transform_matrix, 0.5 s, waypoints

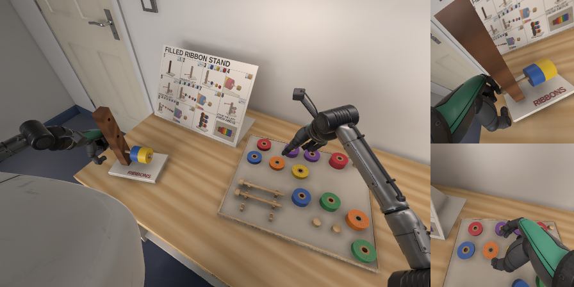R 660 -277 100, -3 47 -88, 82 -50 -29, 57, tips 15 11 124, 24 83 125, 7 83 125, -10 41 66, -21 39 59. L 560 318 68, 0 -17 -98, -100 4 -1, 18, tips 16 -24 106, 17 -71 107, 6 -43 74, -10 -40 66, -21 -39 59. Base. Camera 178 -152 601, 67 17 -72, 20 -98 -4
right matrix: 0.576 0.817 -0.027 0.660 0.727 -0.496 0.474 -0.277 0.374 -0.293 -0.880 0.100; gripper: 0.057; thumb: 0.015 0.011 0.124; index: 0.024 0.083 0.125; middle: 0.007 0.083 0.125; ring: -0.010 0.041 0.066; little: -0.021 0.039 0.059
left matrix: -0.045 -0.999 0.001 0.560 -0.984 0.044 -0.174 0.318 0.174 -0.008 -0.985 0.068; gripper: 0.018; thumb: 0.016 -0.024 0.106; index: 0.017 -0.071 0.107; middle: 0.006 -0.043 0.074; ring: -0.010 -0.040 0.066; little: -0.021 -0.039 0.059
base: 0.000 0.000 0.000

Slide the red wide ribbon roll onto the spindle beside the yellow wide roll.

right matrix: 0.532 0.847 -0.010 0.686 0.837 -0.524 0.158 -0.401 0.129 -0.093 -0.987 0.110; thumb: 0.015 0.010 0.124
left matrix: -0.043 -0.999 -0.009 0.560 -0.985 0.044 -0.166 0.318 0.167 0.001 -0.986 0.068; gripper: 0.019; index: 0.017 -0.071 0.108; middle: 0.006 -0.044 0.074
